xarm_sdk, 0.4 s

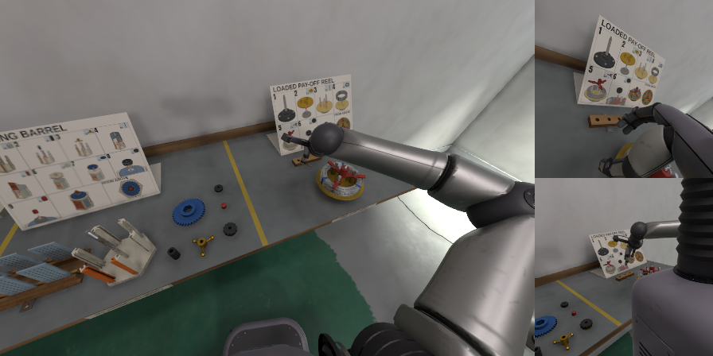R 566 -190 169, 24 18 -96, 83 -55 11, 45, tips 12 11 104, 20 68 105, 5 68 105, -8 34 55. Base. Head -7 47. Camera 130 -12 550, 68 -8 -73, -12 -99 0
arm.set_servo_cartesian([566.2, -190.3, 169.3, 173.7, -16.0, 58.3])
arm.set_gripper_position(471)
arm.move_thumb(12.3, 10.7, 104.3)
arm.move_index(20.3, 67.8, 105.2)
arm.move_middle(5.5, 68.2, 105.4)
arm.move_ring(-8.4, 33.8, 55.2)
base.move(0.0, 0.0, 0.0)
head.move(-6.9, 47.0)

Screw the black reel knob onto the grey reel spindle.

arm.set_servo_cartesian([576.8, -81.1, 150.7, 174.1, -10.6, 78.4])
arm.set_gripper_position(470)
arm.move_thumb(12.5, 10.9, 104.3)
arm.move_index(20.3, 68.0, 105.2)
arm.move_middle(5.4, 68.6, 105.3)
arm.move_ring(-8.3, 33.8, 55.3)
base.move(0.0, -0.1, 0.0)
